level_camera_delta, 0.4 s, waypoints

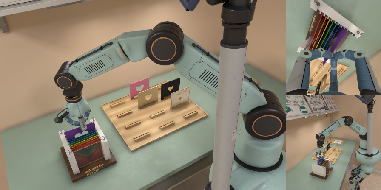R -273 706 697, -3 100 5, -48 -6 87, 6, tips 0 -12 133, 8 7 132, -8 7 132. Base. Camera 876, -2 62 78, 100 4 0

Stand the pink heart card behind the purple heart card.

R548475578500500499529t500487499i514506500m487506500 B500500500
